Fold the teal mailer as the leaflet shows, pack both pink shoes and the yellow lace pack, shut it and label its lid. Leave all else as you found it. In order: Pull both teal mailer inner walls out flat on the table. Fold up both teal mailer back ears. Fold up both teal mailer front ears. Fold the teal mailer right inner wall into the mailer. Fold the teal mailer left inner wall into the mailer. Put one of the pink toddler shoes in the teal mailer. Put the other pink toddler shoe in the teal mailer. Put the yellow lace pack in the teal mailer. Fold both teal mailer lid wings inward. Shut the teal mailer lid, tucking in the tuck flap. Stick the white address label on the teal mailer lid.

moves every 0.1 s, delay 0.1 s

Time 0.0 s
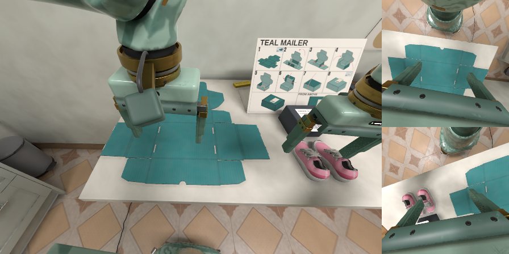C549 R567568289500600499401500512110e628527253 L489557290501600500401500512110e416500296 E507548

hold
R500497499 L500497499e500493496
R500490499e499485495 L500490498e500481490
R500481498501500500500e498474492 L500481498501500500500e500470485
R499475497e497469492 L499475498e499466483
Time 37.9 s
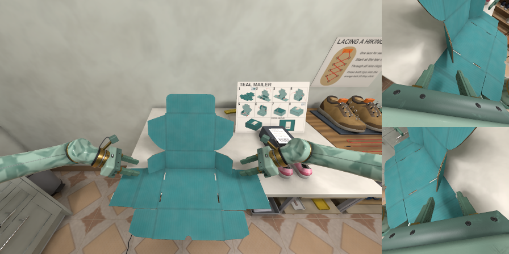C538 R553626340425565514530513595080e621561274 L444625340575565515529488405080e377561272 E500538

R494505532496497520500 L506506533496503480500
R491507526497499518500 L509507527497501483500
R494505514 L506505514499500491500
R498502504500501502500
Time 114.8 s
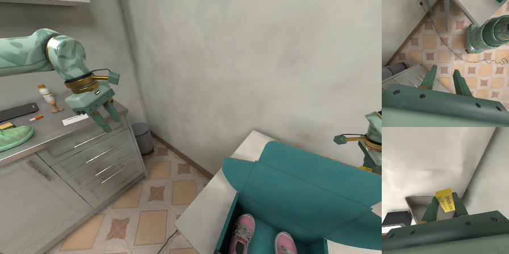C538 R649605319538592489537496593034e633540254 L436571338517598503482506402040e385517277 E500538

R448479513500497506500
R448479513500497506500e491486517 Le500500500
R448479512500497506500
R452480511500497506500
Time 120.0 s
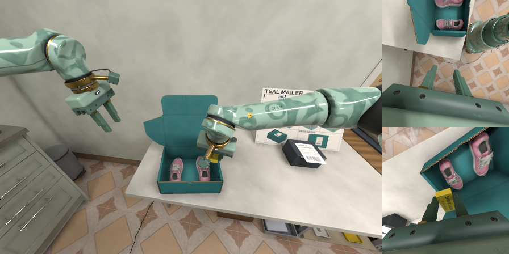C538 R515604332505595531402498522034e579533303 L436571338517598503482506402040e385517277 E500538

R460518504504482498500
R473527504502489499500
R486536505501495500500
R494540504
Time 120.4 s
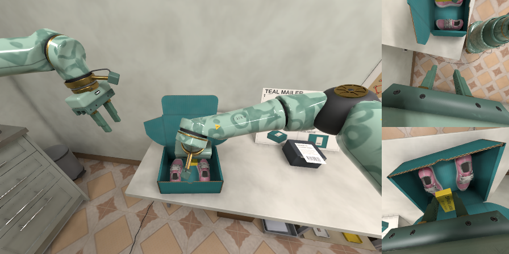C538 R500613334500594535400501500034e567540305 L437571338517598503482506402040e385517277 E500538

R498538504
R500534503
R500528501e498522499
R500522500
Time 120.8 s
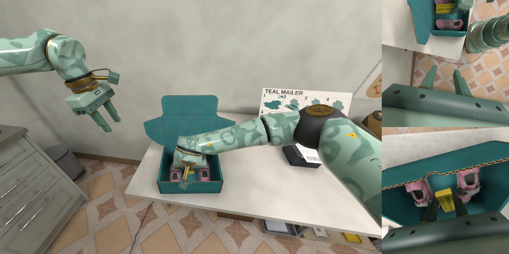C538 R499629335500594535400500499034e565550306 L437571338517598503482506402040e385517277 E500538

R500518500
R500516499
R501510500
hold
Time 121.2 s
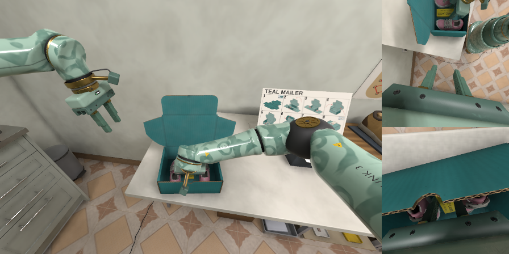C538 R498636336500593536400500499034e564555305 L436571338517598503482506402040e385517277 E500538

hold
hold
R500500500500500500512
hold
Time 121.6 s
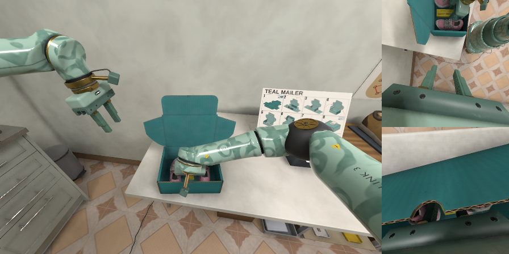C538 R499637336499593536400500499037e564555305 L436571338517598503482506402040e385517277 E500538

hold
hold
R500488497
R500466494
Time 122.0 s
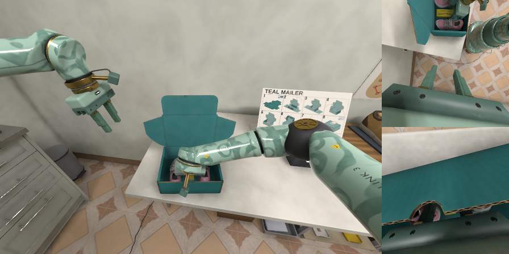C538 R498635335499593536400500499045e564554305 L436571338517598503482506402040e385517277 E500538

R501451492
R501446491
R509451492498504501495
R525461496495510504500e530482495
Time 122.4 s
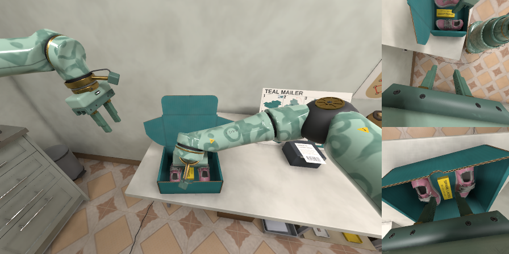C538 R500615332499593536400499501040e569539305 L437571338517598503482506402040e385517277 E500538

R540470498493517507500
R550476500492521509500
R555477500492523510500
R556479500491524510500
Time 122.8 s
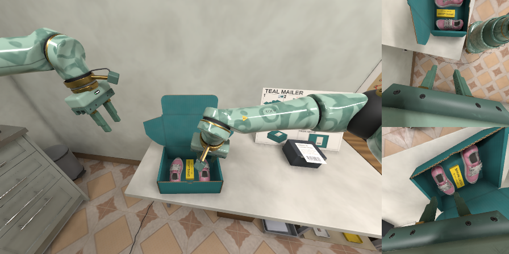C538 R519603332496596526405488529040e590536299 L436571338517598503482506402040e385517277 E500538

R553476501491524509500
R549472503491524509500
R542466505489526509500
R533460508487531509500
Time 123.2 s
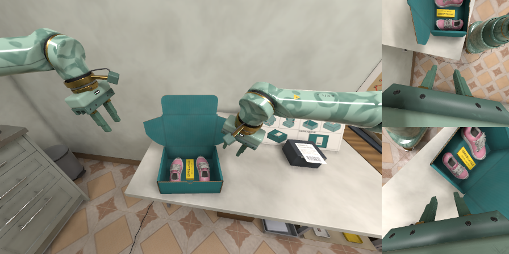C538 R540591333490598515424483562040e608534288 L436571338517598503482506402040e385517277 E500538

R525454510485534508500
R520449512484535507500
R514458510487527506500
R506479505494514503500
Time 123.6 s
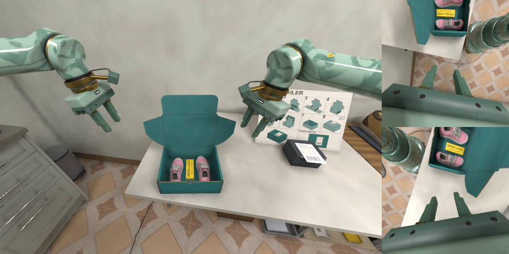C538 R548572338483599501462493592040e609527286 L436571338517598503482506402040e385517277 E500538

hold
hold
hold
R500499499
hold
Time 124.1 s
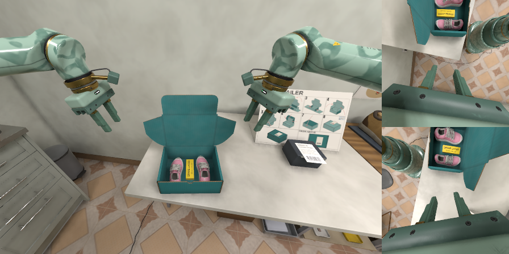C538 R549571338483598500466494594040e608527286 L436571338517598503482506402040e385517277 E500538

R501499498
hold
hold
hold
R494501521498510500500 L513500514499496500500
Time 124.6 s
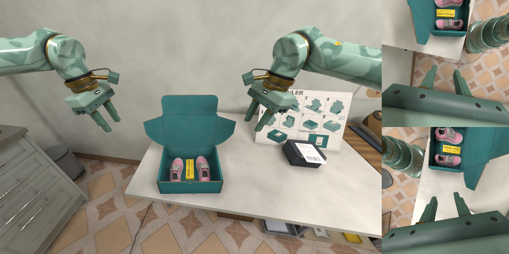C538 R549571338483598500465494594040e609526286 L436571338517598503482506402040e385517277 E500538

R488503542497520500500 L526501529498492500500
R486507547497523500500 L532503538498490500500
R488510539498521501500 L531503536498490500500
R489515525500513501500 L527504527499492500500
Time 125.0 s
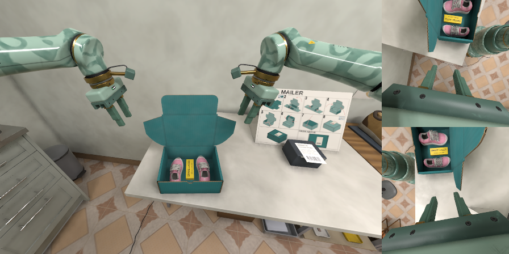C538 R544573353483599500491498600040e595527295 L447572350517599502493503400040e400517289 E500538

R491523513501505500500 L521508519500494500500
R493528506 L514517512500496499500
R495527502500500500460 L509524507
R496517500 L506526503
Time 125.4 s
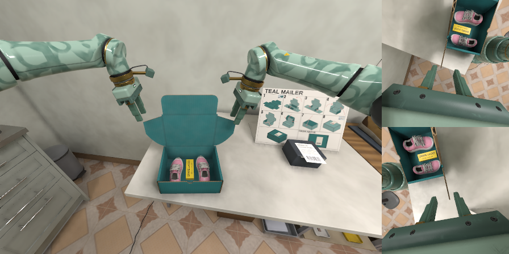C538 R541583359483598501499498600040e591533298 L455577358517598501501501400040e407522295 E500538

R498506499 L505523501501500500460
L503514499
L501505499
hold
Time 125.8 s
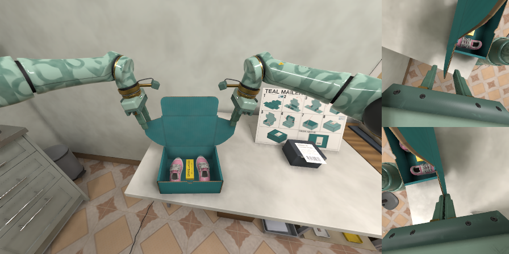C538 R540586359483598501499499600002e591534299 L457585358518598502501502400040e407525296 E500538

hold
L500500499
hold
hold
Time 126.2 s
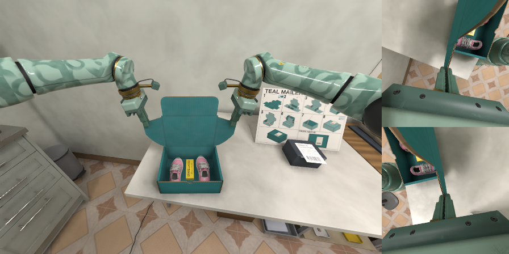C538 R540586359483598501499499600002e591534299 L457585358518598502501502400002e407525296 E500538

hold
hold
R498500490500519500500 L502500490500480500500
R496500480500539501500 L505500480499461500500
R492500475501547501500 L509500476499454499500
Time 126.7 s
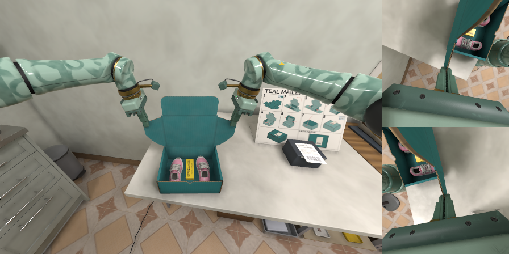C538 R540586356483598505518498598002e596535296 L457585355517598505520502402002e403524294 E500538

R488500477500547502500 L513500477499453499500
R484500480500547502500 L516500480499452499500
R481500482500547502500 L519500482499452498500
R479500485500547502500e488506507 L521500485499453498500e514490504
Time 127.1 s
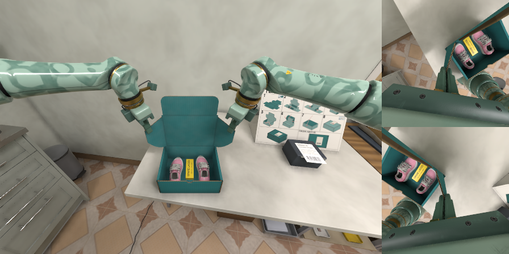C538 R535586347490598516577498564002e598536295 L462585347510598516578502438002e402521292 E500538

R477500488501547503500 L523501488500454498500
R477501492502545503500 L523501492501455498500
R479502493504540503500 L521502493503460498500
R488507488511523502500 L512508487510477498500
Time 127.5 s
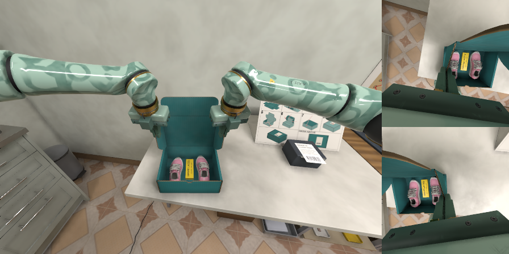C538 R526587343500598522600500502002e590538300 L472586343499597522600501500002e411518296 E500538

R498513480519505501500 L502514479518494500500
R503517476522496500500 L497518475522503501500
R504518478522495499500e514502493 L496519477521505502500
R503517483519496499500e506493496 L497519483518504502500
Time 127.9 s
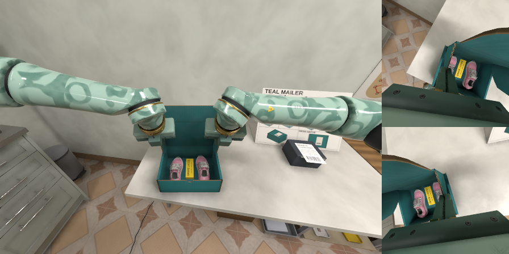C538 R524592335501588548600502494002e596542297 L473592335498587549600498508002e408518294 E500538

R500515487516498499500e496482501 L497517487515502502500
R499514488513499500523e480457503 L498515488512501501500
R501509491507499500500e478454502 L499510491507500501500
R502503496502500500500e490475499 L500505495e505502503
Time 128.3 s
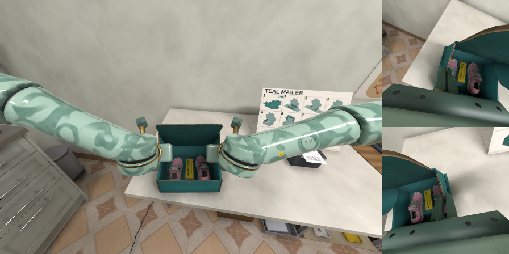C538 R525599330500573568600502499025e590528298 L472599330499574568600498504002e412520296 E500538

L500502499500500500500
R501498500499500500500
R502489493496498498500
R506475486491495497520
